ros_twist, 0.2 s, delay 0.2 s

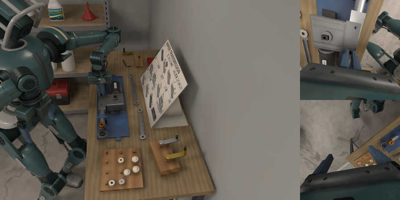R 339 -261 258, 0 0 -100, 0 100 0, 110. L 316 179 83, 0 0 -100, -88 -47 0, 8. Base. Camera 897 -712 928, -25 72 -65, 93 36 4

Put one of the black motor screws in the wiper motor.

right_twist: {linear: {x: 0.000, y: 0.000, z: 0.000}, angular: {x: 0.00, y: 0.00, z: 0.00}}
right_gripper: {position: 0.110}
left_twist: {linear: {x: 0.000, y: 0.000, z: 0.000}, angular: {x: 0.01, y: 0.01, z: -0.03}}
left_gripper: {position: 0.024}
cmd_vel: {linear: {x: 0.000, y: 0.000}, angular: {z: 0.00}}
